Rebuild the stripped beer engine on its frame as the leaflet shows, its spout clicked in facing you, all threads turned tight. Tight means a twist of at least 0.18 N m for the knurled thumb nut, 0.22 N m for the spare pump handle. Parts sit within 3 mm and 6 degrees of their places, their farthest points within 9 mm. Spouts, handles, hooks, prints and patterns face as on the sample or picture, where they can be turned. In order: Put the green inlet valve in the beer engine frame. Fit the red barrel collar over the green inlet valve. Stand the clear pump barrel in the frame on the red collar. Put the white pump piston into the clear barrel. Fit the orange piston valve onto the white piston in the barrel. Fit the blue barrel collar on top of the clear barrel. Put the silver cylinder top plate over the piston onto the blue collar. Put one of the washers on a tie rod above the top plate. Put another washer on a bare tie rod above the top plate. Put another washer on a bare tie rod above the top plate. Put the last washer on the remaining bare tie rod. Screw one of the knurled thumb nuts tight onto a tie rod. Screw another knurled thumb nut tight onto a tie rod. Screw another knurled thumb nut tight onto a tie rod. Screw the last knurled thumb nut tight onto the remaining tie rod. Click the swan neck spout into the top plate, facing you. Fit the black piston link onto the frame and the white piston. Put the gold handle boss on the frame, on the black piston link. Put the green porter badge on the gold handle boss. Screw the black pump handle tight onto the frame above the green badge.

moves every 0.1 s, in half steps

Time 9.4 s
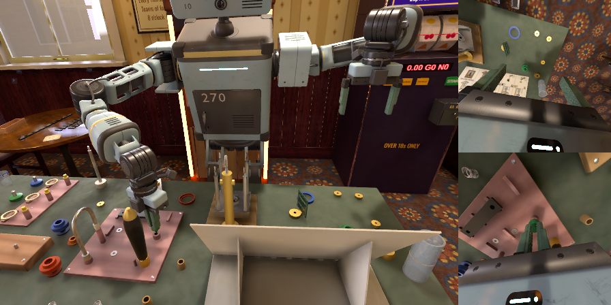C528 R439631387500600500585500447010e391550439 L593562415501600500599499489110e639524475

R518444534500494500500
R531452553500490500500e485464507
R543460565500486500500
R554466569503484499500
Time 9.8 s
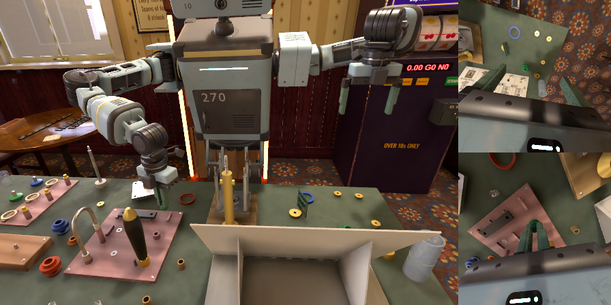C528 R447621399500600499589500455010e387542441 L593562415501600500599500489110e639524475

R565470569503484499500 L500500500
R570468562500484500500
R572472554500484500500
R577476546500484500500
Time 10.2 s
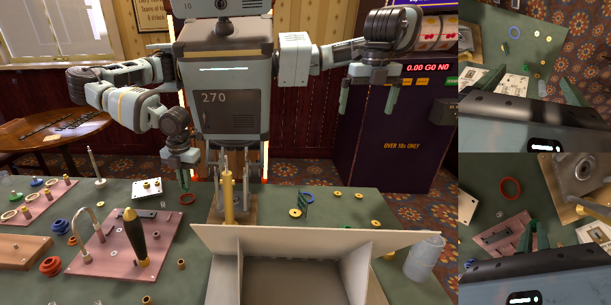C528 R462615412499600500594501466010e391539438 L593562415501600500599499489110e639524475

R585482535501482498500e560488468
R592488527503482499500
R597494520502482501500
R598496510500484500500
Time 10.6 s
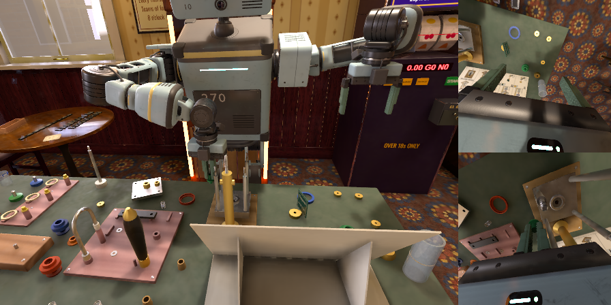C528 R482612417499600500598501479010e407538430 L593562415501600500599499489110e639524475

R590500503501486498500
R575500498501488498500
R552500497498492499500
R531500496498494499500
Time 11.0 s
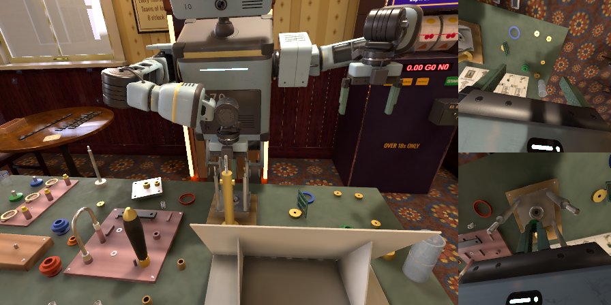C528 R497612417499600500599501487010e422540427 L593562415501600500599499489110e639524475

R513500498
R503500499
hold
hold
R498512499
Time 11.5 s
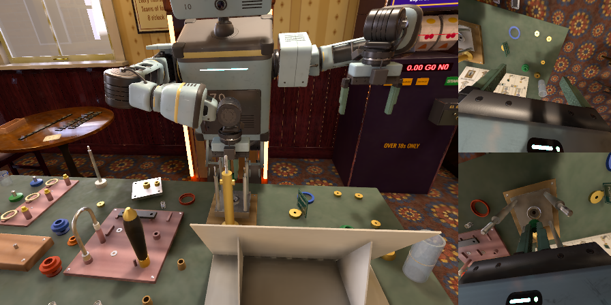C528 R498612416500600500599500488010e424540426 L593562415501600500599499489110e639524475

R498526499
R499546497502500501500
R499560497
R498564499
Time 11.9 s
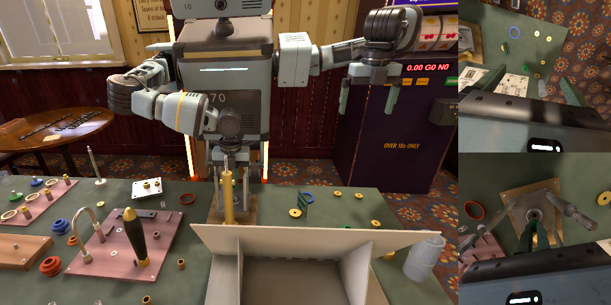C528 R497622416499600501599501488010e425546427 L593562415501600500599499489110e639524475

R500556500
R500544500
R500530500
R500522500
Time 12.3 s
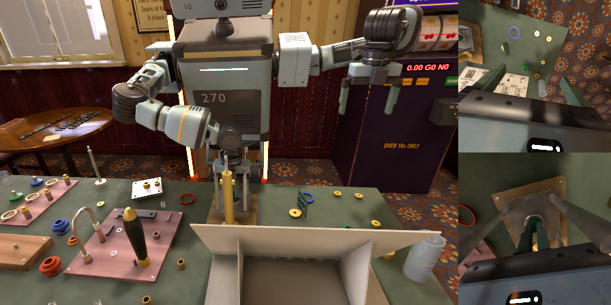C528 R497631416499600501599501488010e426551427 L593562415501600500599499489110e639524475

R500518500
R500510500
R500504500
hold
hold
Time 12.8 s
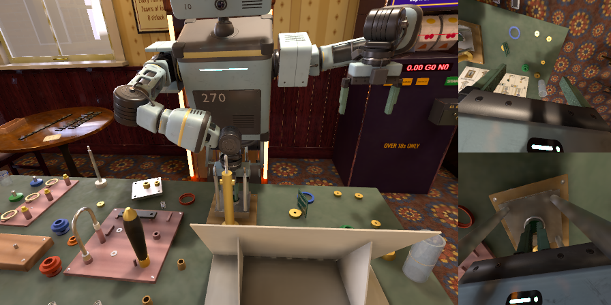C528 R497634416499600501599501488010e426553427 L593562415501600500599499489110e639524475

R500502500500500500516
hold
hold
R500500500
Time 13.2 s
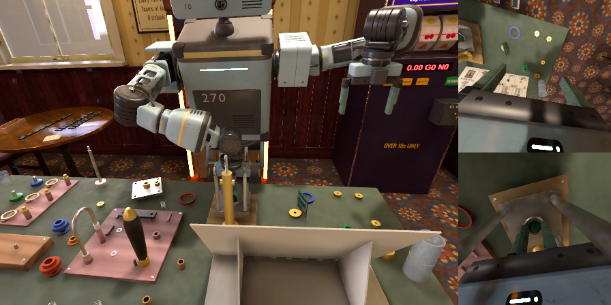C528 R497634416499600500599501488026e426553427 L593562415501600500599499489110e639524475

R500494500
R500484500
R500464500e499472497
R500442500
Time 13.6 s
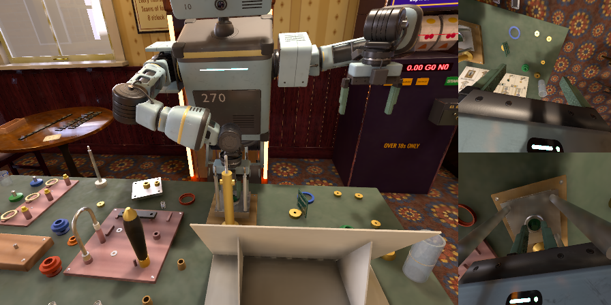C528 R497630416499600501599501488026e426550427 L593562415501600500599500489110e639524475

R496418501500502500540
R484402505500502500540
R467394510500502500540
R447398518502502501536
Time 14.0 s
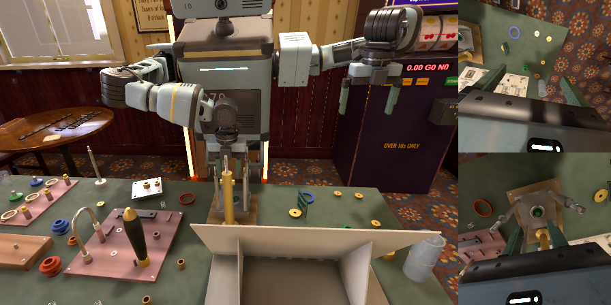C528 R494610417499600500599501486055e419538427 L593562415501600501599500489110e639524475

R435412524501504503500
R430426527499504502500
R432450525500504500500e429464529
R435482522e438482527
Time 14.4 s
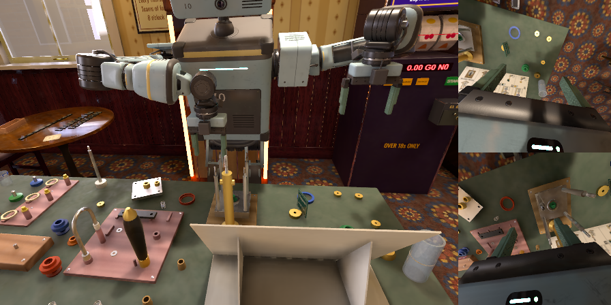C528 R479593423499600500599501484076e404528433 L593562415500600500599500489110e639524475

R442520522502502501500e445506524
R446554522502504501500
R449580519
R454598518500502500500
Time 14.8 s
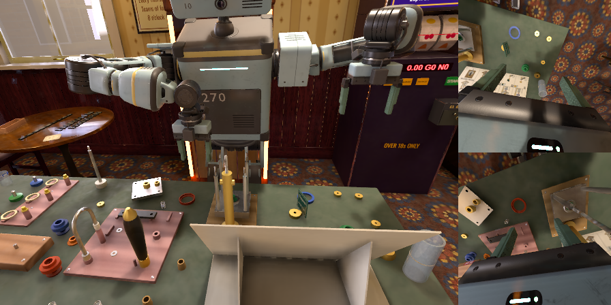C528 R467603428499600501598501482076e393533437 L593562415500600500599500489110e639524475

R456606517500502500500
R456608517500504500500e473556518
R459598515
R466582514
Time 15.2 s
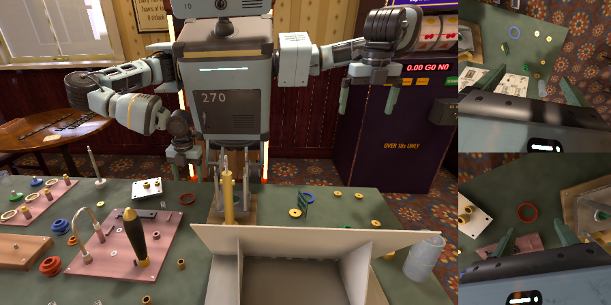C528 R457626431499600501598501480076e386545441 L593562415501600500599500489110e639524475

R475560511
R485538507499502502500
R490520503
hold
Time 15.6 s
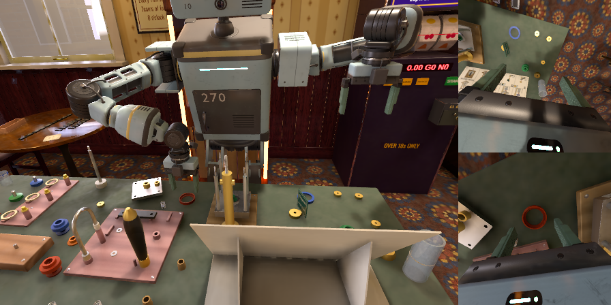C528 R454636433499600501598501479076e384551444 L593562415501600500599499489110e639524475

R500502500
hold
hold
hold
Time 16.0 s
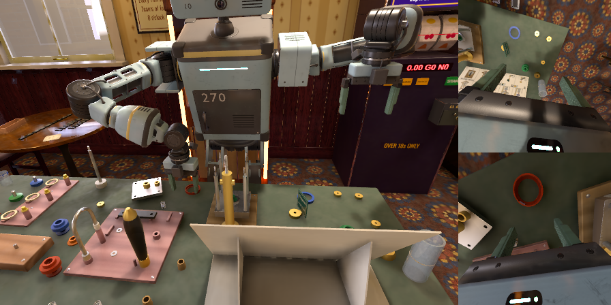C528 R453636433499600501598502479076e384551444 L593562415501600500599499489110e639524475

hold
hold
R502500507500498500500
R505500516500494500500
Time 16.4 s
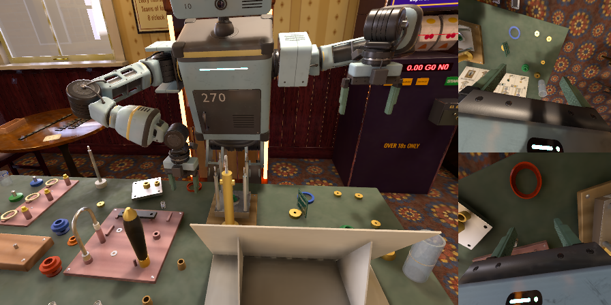C528 R454636433499600501598501479076e384551444 L593562415501600500599499489110e639524475

R508500532501488498500
R510498546501484498500
R512498551500484500500e506502496
R513500549500484500500e511502493
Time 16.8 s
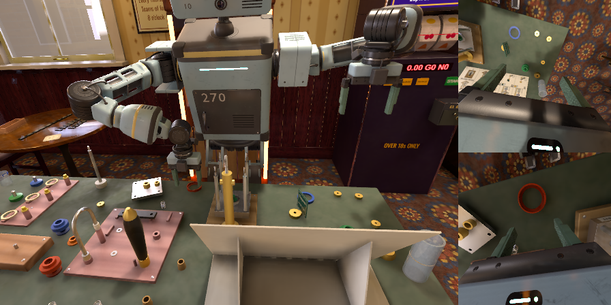C528 R456636442499600501599501490076e385552443 L593562415501600500599499489110e639524475

R509500537500488500500
R505500523500492500500
hold
hold
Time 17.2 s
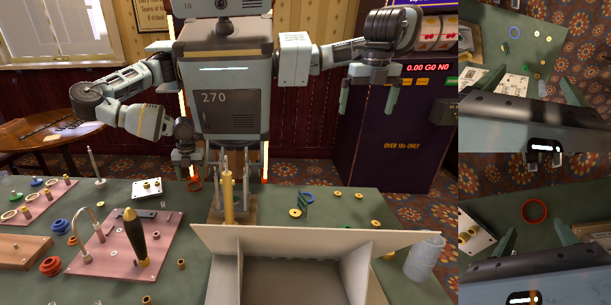C528 R457636448499600501600501497076e386553443 L593562415501600501599499489110e639523475

R500500500
hold
R499502502
R501508504500498500500
R503514510500494500500
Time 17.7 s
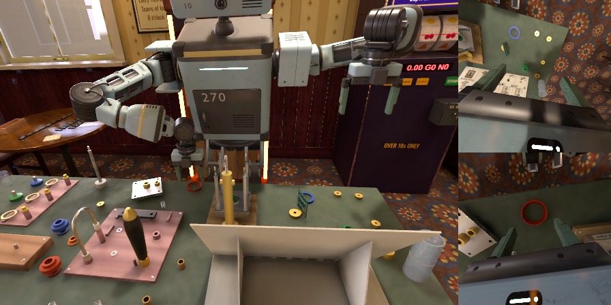C528 R457637449499600501600501498076e386553443 L593562415501600500599499489110e639523475

R505526516500490500500
R506536521500488500500
R503538516500490500500
R502534507
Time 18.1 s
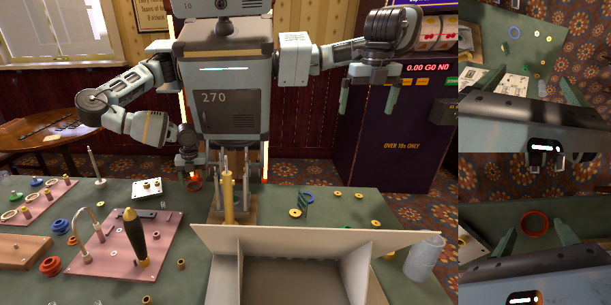C528 R458645452499600501600501505076e388558442 L593562415501600500599499489110e639523475

R501526503
R500518500
hold
hold
hold
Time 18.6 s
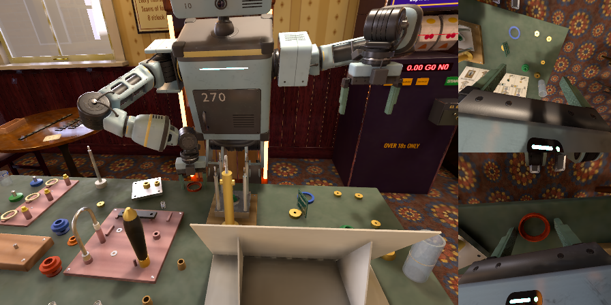C528 R458648452499600501600501505076e389561443 L593562415501600500599499489110e639523475

R499504502500500500460
R499504502500500500460
R500504500500500500460
R500504500500500500490
